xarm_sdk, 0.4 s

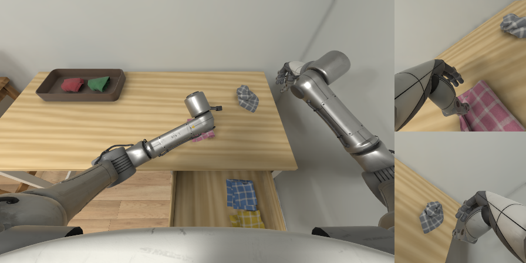R 681 -356 1042, 17 0 -98, 98 0 17, 28, tips 15 29 134, 25 73 136, 7 73 135, -11 73 131. L 652 -1 879, 2 0 -100, -99 -14 -2, 52, tips 13 -17 134, 25 -84 135, 7 -85 135, -11 -86 131. Base. Head 0 56. Camera 127 -2 1520, 56 0 -83, 0 -100 0
right.set_servo_cartesian([681.5, -355.6, 1042.4, 170.0, 0.1, 90.1])
right.set_gripper_position(228)
right.move_thumb(15.0, 28.8, 134.2)
right.move_index(25.2, 72.9, 135.6)
right.move_middle(6.7, 72.9, 135.3)
right.move_ring(-11.0, 72.7, 131.1)
left.set_servo_cartesian([652.4, -1.4, 879.1, -179.0, -0.2, -82.0])
left.set_gripper_position(425)
left.move_thumb(13.1, -16.9, 133.8)
left.move_index(25.1, -84.5, 135.4)
left.move_middle(6.5, -85.4, 135.4)
left.move_ring(-11.5, -86.2, 131.3)
base.move(0.0, 0.0, 0.0)
head.move(0.1, 55.9)

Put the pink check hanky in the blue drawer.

right.set_servo_cartesian([681.5, -355.9, 1042.3, 170.0, 0.1, 90.1])
right.set_gripper_position(226)
right.move_thumb(14.8, 28.9, 134.2)
right.move_index(25.0, 72.6, 136.3)
right.move_ring(-11.0, 72.7, 131.2)
left.set_servo_cartesian([658.2, -14.6, 851.7, -178.5, -0.2, -80.5])
left.set_gripper_position(426)
left.move_thumb(12.7, -16.7, 133.7)
left.move_index(25.0, -84.6, 135.4)
left.move_middle(6.5, -86.0, 135.4)
left.move_ring(-11.5, -86.0, 131.3)
base.move(0.0, -0.1, 0.0)
